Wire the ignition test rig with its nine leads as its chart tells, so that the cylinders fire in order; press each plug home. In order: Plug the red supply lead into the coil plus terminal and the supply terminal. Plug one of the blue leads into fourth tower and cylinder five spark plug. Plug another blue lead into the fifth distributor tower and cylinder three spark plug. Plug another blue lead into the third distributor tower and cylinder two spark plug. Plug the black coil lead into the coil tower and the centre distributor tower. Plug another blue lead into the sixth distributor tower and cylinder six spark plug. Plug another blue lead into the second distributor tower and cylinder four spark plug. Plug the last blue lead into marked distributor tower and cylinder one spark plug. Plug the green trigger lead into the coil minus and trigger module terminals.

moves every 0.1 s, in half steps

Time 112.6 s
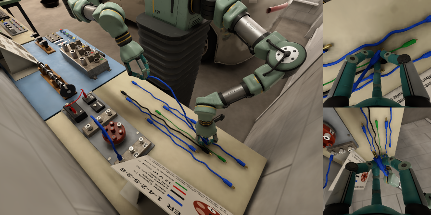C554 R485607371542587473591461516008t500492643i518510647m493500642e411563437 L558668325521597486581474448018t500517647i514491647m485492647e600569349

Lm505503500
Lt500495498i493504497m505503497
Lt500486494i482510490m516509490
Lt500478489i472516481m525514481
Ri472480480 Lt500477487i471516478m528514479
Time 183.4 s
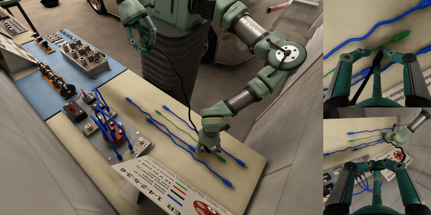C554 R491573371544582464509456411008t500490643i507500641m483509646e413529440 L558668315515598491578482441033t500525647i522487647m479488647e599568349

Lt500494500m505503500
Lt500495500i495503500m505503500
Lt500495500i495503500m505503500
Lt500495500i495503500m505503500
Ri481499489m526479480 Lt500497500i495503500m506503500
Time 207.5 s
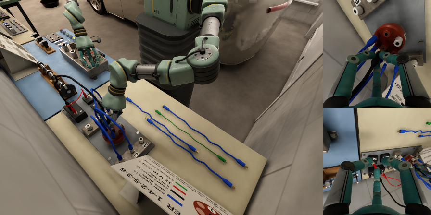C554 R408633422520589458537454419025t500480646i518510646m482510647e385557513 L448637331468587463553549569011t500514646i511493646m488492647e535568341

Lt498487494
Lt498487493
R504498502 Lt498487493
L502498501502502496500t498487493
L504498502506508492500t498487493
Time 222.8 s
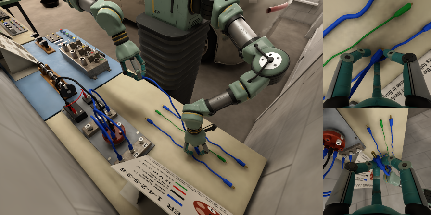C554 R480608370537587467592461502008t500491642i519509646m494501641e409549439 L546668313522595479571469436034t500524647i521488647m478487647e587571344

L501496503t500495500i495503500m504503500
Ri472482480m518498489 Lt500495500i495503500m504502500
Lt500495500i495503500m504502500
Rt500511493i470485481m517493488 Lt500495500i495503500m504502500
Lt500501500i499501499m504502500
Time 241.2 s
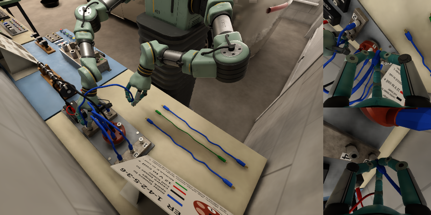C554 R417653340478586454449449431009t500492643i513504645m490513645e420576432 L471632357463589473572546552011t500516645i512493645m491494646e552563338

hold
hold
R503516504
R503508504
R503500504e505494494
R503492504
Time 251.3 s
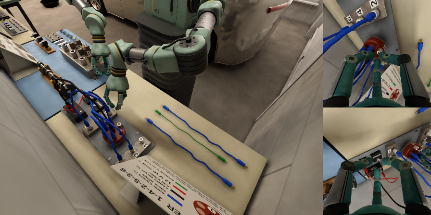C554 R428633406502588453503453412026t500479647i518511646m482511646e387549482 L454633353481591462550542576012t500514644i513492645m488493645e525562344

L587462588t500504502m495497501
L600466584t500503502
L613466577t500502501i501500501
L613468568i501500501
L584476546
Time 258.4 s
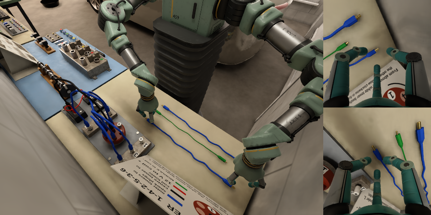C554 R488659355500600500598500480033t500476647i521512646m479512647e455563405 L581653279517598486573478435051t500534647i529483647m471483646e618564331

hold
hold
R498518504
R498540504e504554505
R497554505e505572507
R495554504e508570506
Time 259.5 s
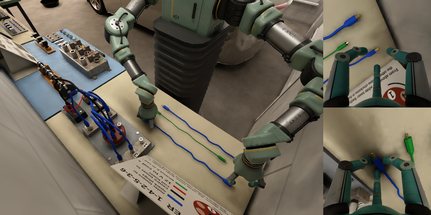C554 R488672355500600500598500480032t500476646i521512646m479512646e456576407 L581653279517598485573478436051t500534647i529483647m471483646e618564331

Rt500504500i497499500m503498500
Ri496498500m504498500
Rt500505500
Rt500505500i496498500m504498500
Rt500505500i496498500m504498500
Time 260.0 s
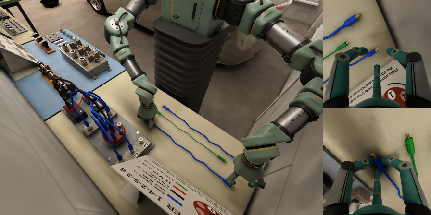C554 R487672355500600500598500480024t500480647i518510646m483510646e456576407 L581653279517598485573478435051t500534647i529483647m471483646e618564331

Rt500505500i499499500m504497500
Rt500501500m500499500
Rt500509495i488493494m511493494
Rt500517491i478487487m521488487
Rt500522487i471484480m527485480
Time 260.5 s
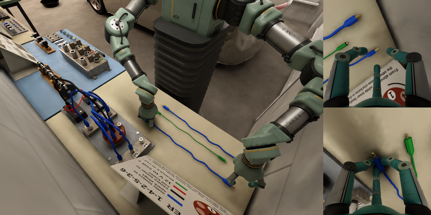C554 R488672355500600500598500480011t500488643i517508645m490502643e456576407 L581653279517598486573478435051t500534647i529483647m471483646e618564331

Rt500518490m524490484
Rt500513493i470484480m517499491
Rt500511494i474485482m518495488
Ri476483483m519495487
hold
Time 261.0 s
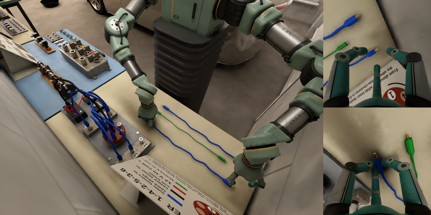C554 R488672355500600500598500480007t500490643i513510644m492498641e456577407 L581653279517598485573478435051t500534647i529483647m471483646e618564331

hold
R509460496498500499500
R517420489496500495500
R527386478491498491500i474481480m520497488
R534378475487494486500
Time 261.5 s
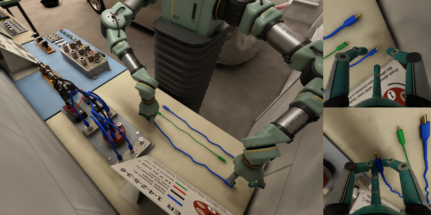C554 R491660352503600497598496481008t500490643i514511645m492498641e454570406 L581653279517598486573478435051t500534647i529483647m471483646e618564331

R539380469482492484500t500512494m521498487e480436503
R544382464479492480500i475480481e486442502
R545384462477492479500
R547384462478492477500t501512494i475479480m522499486
R547384462478492477500
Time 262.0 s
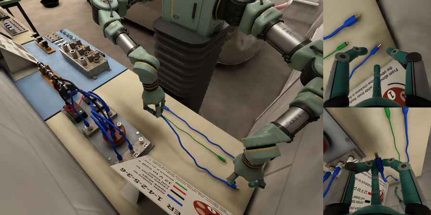C554 R500636343518597483597480488008t500490643i514512646m493498641e450557407 L581653279517598486573478436051t500534647i529483647m471483646e618564331

R547386462478492477500 L500498504
R544388464477492479500t501511494i475478480m522500486 L494500508
R539394469479492480500 L486506513
R527404478481492481500 L479508514
R514418491484494483500t501511494m523501485 L478510516
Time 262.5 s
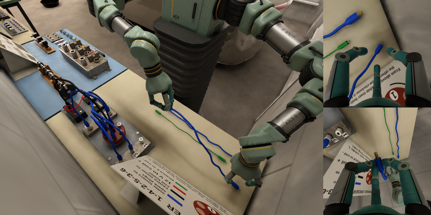C554 R509614336533590470594465498008t500490643i515511646m493498641e448550409 L579654281517598485573478435051t500534647i529483647m471483646e617565331

R489440512489496487500e466484525 L478510516
R473458526493498492500t501510495i475478479 L477510517
R474476529 L476510517
L478508516
R495496509 L485506510
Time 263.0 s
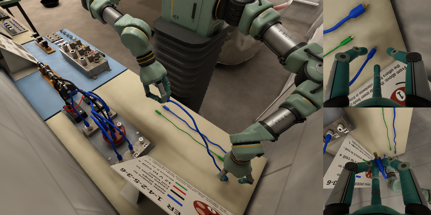C554 R505607339537587467592461501008t500490643i516511646m493499641e441547414 L574657283517597485573478435051t500534647i529483647m471483646e615566330

Rt501509495m523502485
hold
R501498503498500499500t501509496i473478478
hold
Rt501508497
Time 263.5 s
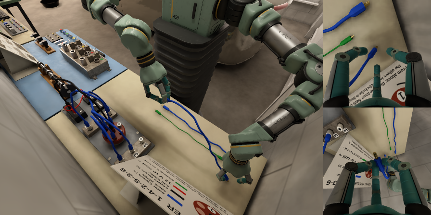C554 R505608339537587467592461501008t500490643i516510646m494499641e441547414 L574658283517598486573478435051t500534647i529483647m471483646e614566329

L498496504498500499500
R500496504
hold
Rt501507496m523503485
Rt501507496
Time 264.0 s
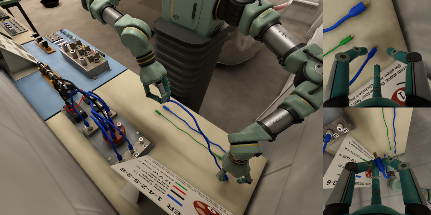C554 R505608339537587467592461501008t500490643i516510646m494499640e441547414 L574658283517597485573477436051t500534647i529483647m471483646e614566329

Rt501507497
Rt501507497i472478477
R498496504t501507497
Rt501507497m523503486
Rt501507497
Rt501507497
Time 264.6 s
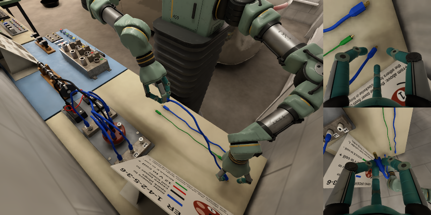C554 R505607339537587467592461501008t500490644i516510646m494499640e441547414 L573658283517597485573477436051t500534647i529483647m471483646e614566329

Rt501507497
Rt501507497
Rt501507497
Rt501507497 L500512504499500502500
Rt501507497 L500528504t500497500i497502500m502501500
Rt501507497 L498538508501500503500t500495499i493504498m506504499
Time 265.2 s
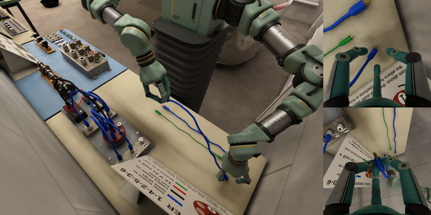C554 R505607339537587467592461501008t500490644i516510646m494499640e441547414 L574661284516597485573478436049t500532647i528484647m472483646e614567329

Rt501507497 L493538510t500498500i498501500m501501500
Rt501507497i472478476 L491532513499500502500t500494499i493504498m506504499
Rt501507497m522504486 L488526514t500487496i485509494m515508494
Rt501507497 L492516511t500501501i501499501m499500501
Rt501507497 L494508508m495497502
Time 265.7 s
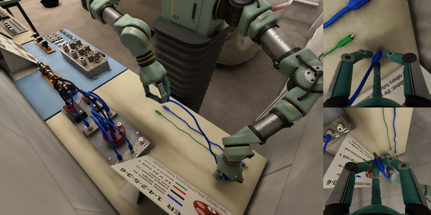C554 R505607339537587467592461501008t500490644i517510646m494499640e441547414 L572667285516598485573478436031t500525645i519489645m480488645e611571329

Rt501507497 Lt500508502
Rt501507497i471479476
Rt502507497
Rt502507497 Lt500495500i496503500m504502500
Rt502507497m522504487
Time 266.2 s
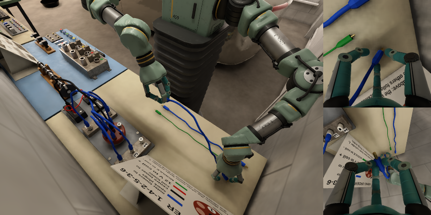C554 R505607339537587467592461501008t500490644i517510646m494499640e441547414 L571668285515598485573478436039t500528646i524486647m476486646e611571329

Rt502507497 Li495503500
Rt502507497 Lt500495500i495503500m504502500
Rt502507497 Lt500495500i495503500m504502500
Rt502507497 Lt500495500i495503500m504502500
Rt502507497 Lt500495500i495503500m504503500
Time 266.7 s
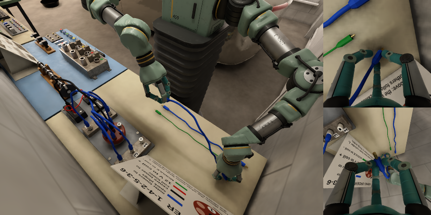C554 R505607339537587467592461501008t500490644i517510646m494499640e441547414 L571668285515598485573478436024t500520647i517491647m482489646e611571329

Rt502507497 Lt500495500i495503500m504503500
Rt502507497 Lt500495500i495503500m504503500
Rt502507497 Lt500495500i495503500m504502500
Rt502507497i470479475 Lt500501500i499501499m504502500
Rt502507497 Lt500492496i489507493m510506494
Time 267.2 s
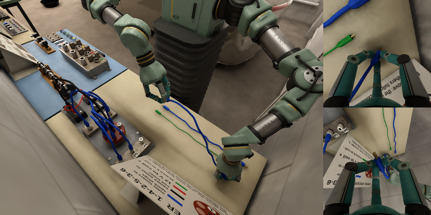C554 R505607339537587467592461501008t500490644i516510646m494499640e441547414 L571668285515598485573478436016t500517647i513493647m486492647e611571329

Rt502507497 Lt500483490i478513484m521512486
Rt502507497 Lt500475485i470516477m528516478
Rt502507497 Lm527515480
Rt502507497 Lt500478487
Rt502507497
Rt502507497 Li472514479
Rt502506497
Rt502506497
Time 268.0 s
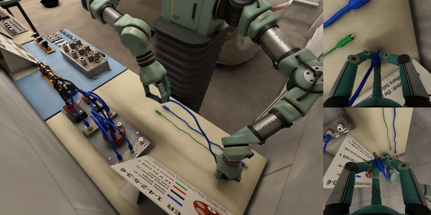C554 R505607339537587467592461501008t500490643i516510646m494499640e441547414 L572668285516598485573478436011t500514645i511495646m487493645e611571329

R498500508t502506497 L497492505t500480488i474513481m525513482
R484528526t502506498m521504488 L489468517502500501500t500485492i480510487m519510488
R469562547502500501500t502506498 L478438529
R455590564t502507497i470479474 L466416543503500504500i479510487
R449600571502502501500t502507497 L459410553
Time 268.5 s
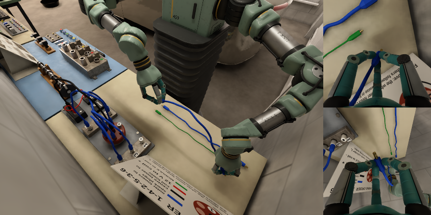C554 R500618346537587468592461501008t500489644i516510646m494499641e436552418 L568659290514598486574480435011t500514646i511495646m487493645e613568329

R449602572502502501500t502507497 L455412560504500505500t500483491i478510486m521511487e504462497
R450604573503502504500t502507497 L454414562505502503500t500481489i475512483m523512484
R450604573t502507497 L453418564505502503500t500479488i473514481m526514482
R450604573503500504500t502507497 L450420564505502503500t500478487i472514479m527514480
R449604571504500502500t502507497 L450420566506502505500
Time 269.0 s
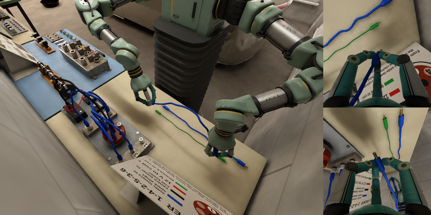C554 R489640360535588469593463499008t500489644i516510646m494499640e426566430 L557642303511599488573484434011t500514645i511495646m487493645e615560329

R449602571504502502500t502507497 L448418565506502505500
R453600568t502507497 L450420566507502504500
R458594564t502507497 L448420565507502504500
R466584552501500503500t502507497 L448420565507502504500
R472572540t502507497 L450422564
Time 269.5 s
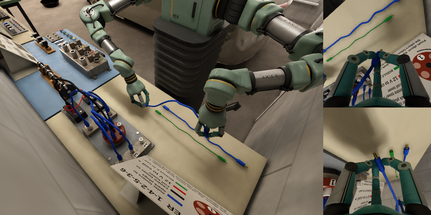C554 R480661373534589470593463498008t500489644i516510646m494499640e421580442 L546625316508599493573489432011t500513645i511495646m487493645e611553328

R483560527t502507497 L464444547504500502500t500480488i474513481m525513482
R492550516t501505498i474482481m517502491 L481468528t500485492i479509487m519510488
R495532509t500502499i489492494m506500497 L494488511502500501500
R498516504t500499500i501500500m499500500
Rt500498500i502501500m499501500
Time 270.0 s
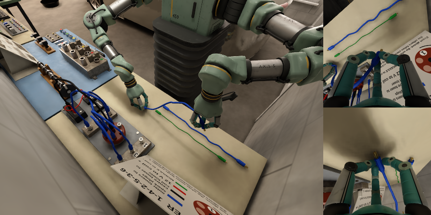C554 R478669375534589470593464498011t500488644i518511647m492499641e422586445 L543620320507600494573491432011t500514645i511494646m487493645e608550327

Rt500497500i502501500m498503500
Rt500496500i502501499m497503500
Ri502501499
hold
Rt500498500m498502500
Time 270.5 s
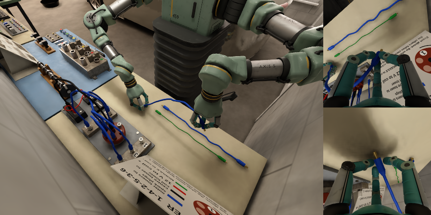C554 R478669375534589470593464498018t500484644i521513646m489502641e422587445 L543620320507600494573491432011t500514645i511494646m487493645e608550327

Rt500496501i499499500m495505503
R501496503t500492502i501500501m491509504
R496482507502502501500t500490502i504501501m489510505 L500496504
R491466513504504502500t500493502i503501501m493507503
R489458517506508505500t500490501i508504500m490507502
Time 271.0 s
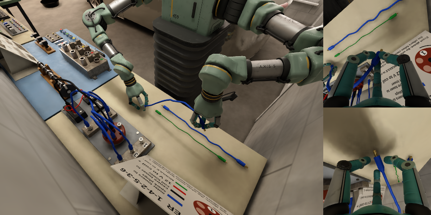C554 R477666376532590471594465496036t500473647i523514647m478512646e421585446 L543620320507600494573491432011t500514645i511494646m487493645e608550327

R492460516510514507500
R498468512514520512500i505503500m494504500
R503474508519524515500t500498500m497502500
R505482507522528518500
R506486505525530522500 Lm521509487
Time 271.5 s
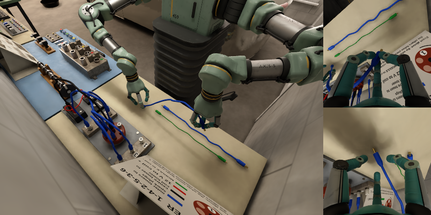C554 R477661378520595478594475477051t500466647i529517647m471517647e422577440 L543620320507600494573491432011t500514645i511494646m487493645e608550327

R508488506525532522500
R508488506526534523500
R508486506526534523500
R508486506526534523500
R508488506525534522500
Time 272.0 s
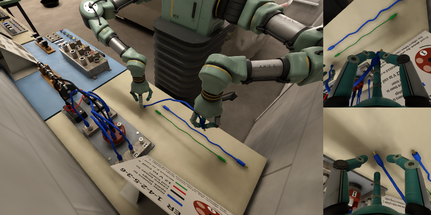C554 R478659379500600494588497452051t500466647i529517647m471517647e430569426 L543620320507600494573491432011t500513645i511494646m487493645e608550327

R509488505525534522500
R507488504525534522500
R507488504525532522500
R504492505518524516500
hold
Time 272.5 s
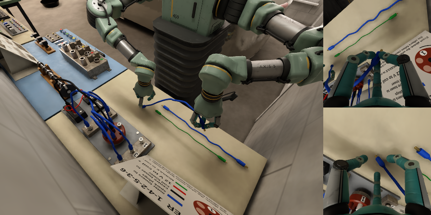C554 R479657380486598512574518436051t500466647i529517647m471517647e442562414 L543620320507600494573491432011t500513645i511494646m487492645e608550327

hold
hold
hold
hold
R502500501500498500500 Le500510500
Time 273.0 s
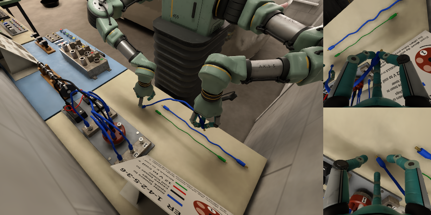C554 R479657380486598513574519435051t500466647i529517647m471517647e443562413 L543620320507600494573491432011t500513645i511494646m487492645e608550327

R499514497497494501500
R497532494497490501500t500503500i497498500m503498500
R497538492496490500500t500506498i493496498m507496498
R501538489496492500500t500503500i497498500m502499500
R508534489t500506499i493496498m507496498
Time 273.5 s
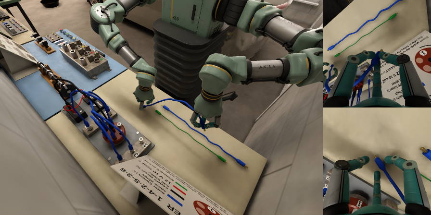C554 R478664378485598510577518439042t500471646i525514646m475514646e443567413 L543620320507600494573491432011t500513645i511494646m487492645e608551327

R512530490t500499501i501501501m499501501
R510518494m498501501
hold
Ri502501500
hold
Rt500505500i496497500m505497500
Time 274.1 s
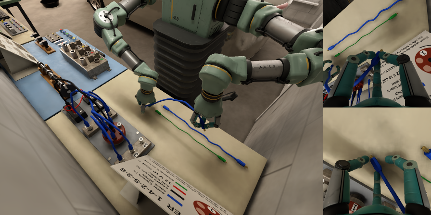C554 R480668376485598509577518439044t500470647i526515646m474515647e446571412 L543620320507600494573491432011t500513645i511494646m487492645e608551327

Ri496498500
Rt500505500i496498500
Rt500505500i496498500m505497500
Rt500505500i496497500m505497500
Rt500505500i496497500m505497500
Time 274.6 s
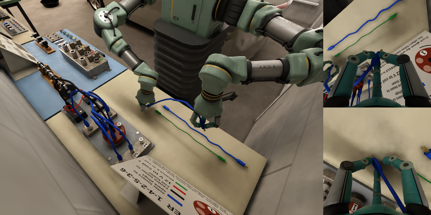C554 R480668376485598509577518439027t500479647i519511647m482510647e446571412 L543620320507600494573491432011t500513645i511494646m487492645e608551327

Rt500505500i496497500m505497500
Rt500505500i496498500m505497500
Rt500505500i496498500m505497500
Rt500501500i495498500m505497500
Ri495498500m501499499
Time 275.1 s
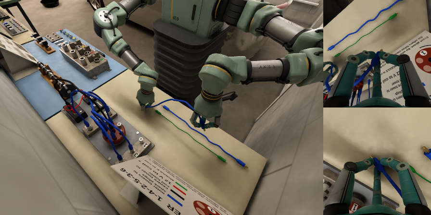C554 R480667376485598509577518439017t500483647i515508647m487508648e446571412 L543620320507600494573491432011t500513645i511494646m487492645e608551327

Rt500506497i495497497m507496496
Rt500516492i484491490m518490488
Rt500524487i476486482m528485480
Rt500518491i480489487m522487486 Lt500486493i478510486
hold
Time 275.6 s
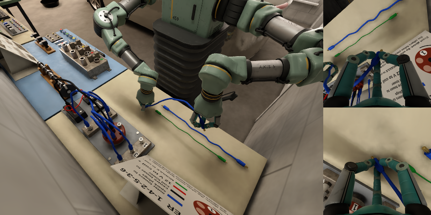C554 R480667377485598509577518439012t500486646i513507646m488507646e446571412 L543620320507600494573491432011t500513645i511494646m487492645e608551327

Rt500518490i478488485m524486483
Rt500521488i475487482m527484480
Rt500519490i478488485m524486483
Rt500521488i475487482m527485480
Rt500523487i473485480m529483478
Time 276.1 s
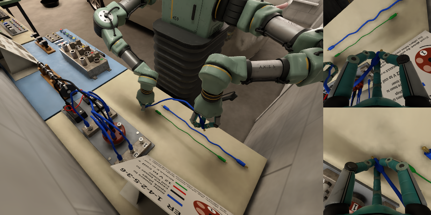C554 R480667377484598509577518439012t500486646i513507645m488507646e446571411 L543620320507600494573491432011t500513645i511494646m487492645e608551327

R496486503496504498500 L488498510502494505500
R485464503491514495500 L467500519501482512500
R474446502485522494500t500520489i475487483m526485481 L448504527502470517500
R467440503483528493500t500516491i480491487m521488486 L436504532503464520500
R469446504481530492500 L432506534504462522500
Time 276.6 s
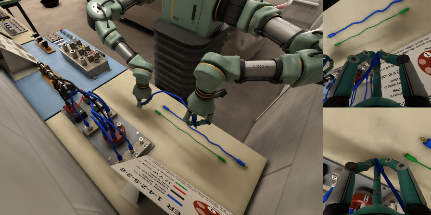C554 R476660376488599503570511429012t500486646i513507645m488507646e440566415 L534621324499600496584499445011t500513646i511494646m487492645e605551326

R468456506482530491500 L432504534503462524500
R470462505482530491500 L434506535501464523500
R470468505482528491500 L434504535502464522500
R470472502481530492500 L434504535502462522500
R469476504481530492500 L434506535504462522500
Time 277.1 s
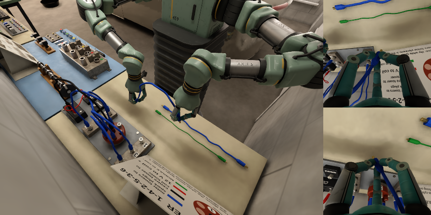C554 R470653376494599492553496415012t500486646i513507645m488507646e430560424 L520623331484599495594514470011t500513646i511494646m487492645e599553324

R468478506481530492500 L434506535504462522500
R468478506481528492500 L433506533503462524500
R469478504481530492500 L432504534501462523500
R470478505481530492500 L434506535501464523500i477509486
R470478505481530492500 L434506535502464522500
